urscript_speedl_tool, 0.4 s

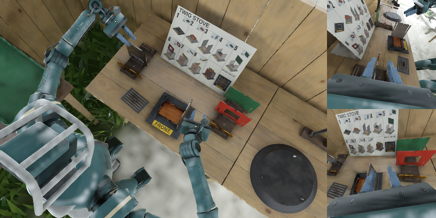R 156 916 272, 28 57 77, 94 -1 -34, 34. L -151 919 646, 69 55 -47, -56 -1 -83, 33. Base. Camera 1122, 1 95 31, 100 -1 0

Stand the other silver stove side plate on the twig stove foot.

speedl(in_tool([0.020, 0.130, -0.029, 0.37, 0.00, -0.25]), a=5) # right
rq_move(176) # right
speedl(in_tool([-0.013, -0.019, -0.002, -0.05, -0.03, 0.07]), a=5) # left
rq_move(177) # left
set_base([0.000, 0.000, 0.000])
